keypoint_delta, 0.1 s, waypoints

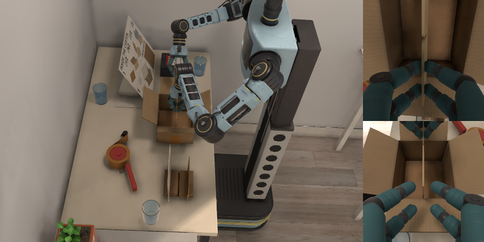R 61 1370 1436, 0 72 -69, -100 0 0, 19, tips 19 -18 131, 19 17 131, -19 17 131, -19 -17 131. L 60 1399 1256, -7 100 1, 100 7 -1, 0, tips 19 6 130, 19 -7 130, -19 -7 130, -19 7 130. Base. Camera 1609, 4 77 64, 100 -6 0

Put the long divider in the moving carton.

R500501501495498498504498498t500500500i500500500m500500500r500500500 L500551500501501498501501498t500486493i500521488m500521488r500480488 B500500500
